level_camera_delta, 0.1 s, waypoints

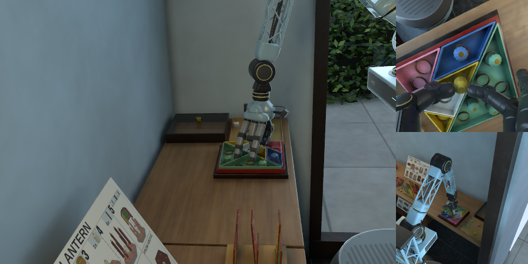R 179 682 1530, -5 100 -7, -57 -9 -81, 18, tips 0 -23 158, 30 106 171, 0 18 160, -30 105 171. Base. Camera 1551, -2 37 93, 100 6 0

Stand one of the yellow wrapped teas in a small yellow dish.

R501505500500500500485t500503499i500500500m500495498r500500500 B500500500
